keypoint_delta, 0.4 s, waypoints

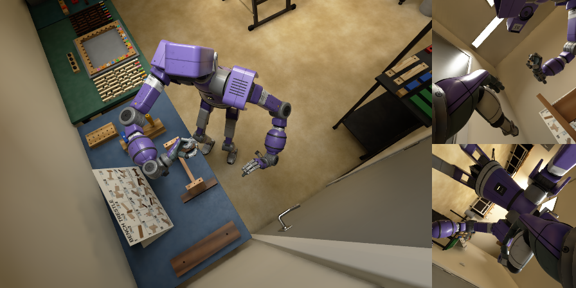R -136 945 355, 100 0 0, 0 0 100, 0, tips 18 37 106, 19 55 107, 6 44 65, -10 42 58. L 77 1179 296, -79 -1 -61, 3 100 -5, 87, tips 15 4 124, 21 -98 125, 4 -98 125, -12 -98 122. Base. Camera 2111, -6 93 36, 100 6 0

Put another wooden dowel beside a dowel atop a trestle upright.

R501500500t500503499i501495497m500500500r500500500 L501500500499504499499495500t500500500m500500500r500500500 B506468455
